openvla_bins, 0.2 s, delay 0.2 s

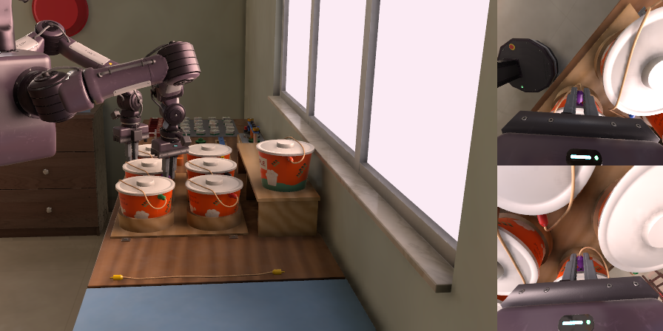R -250 31 1756, -11 92 37, -74 18 -65, 12. L -396 -17 1912, -2 96 29, 74 -18 65, 12. Base. Camera 644, 2 -96 -28

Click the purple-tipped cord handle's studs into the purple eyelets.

128 128 129 128 128 128 18 129 129 127 128 128 128 18 128 128 128
